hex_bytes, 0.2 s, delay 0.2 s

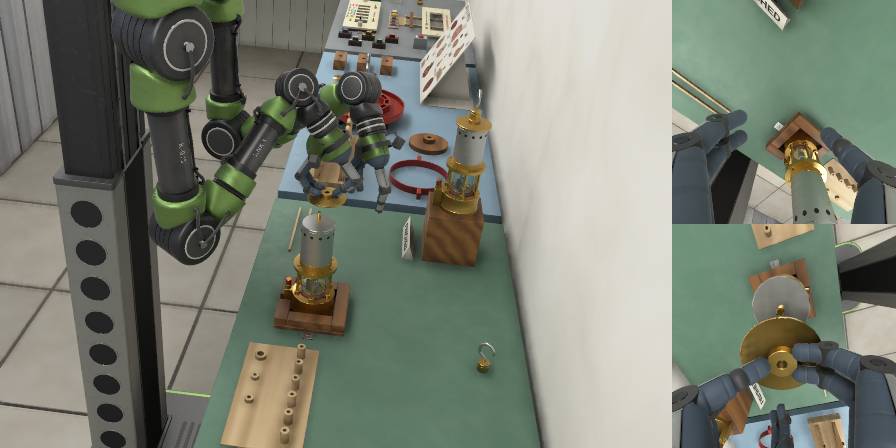R 40 782 1328, 2 100 0, -96 2 28, 19, tips 0 -21 129, 12 16 130, -12 14 131. L 133 831 1423, 0 100 -1, 51 0 -86, 76, tips 0 47 145, 12 -46 147, -12 -46 147. Base. Camera 1901, 4 54 84, 100 -8 0

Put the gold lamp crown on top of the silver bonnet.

8CB8038127DF7E07FFF8180080080080080080080080080080080080080080080065C800800800800800800800800800800800800
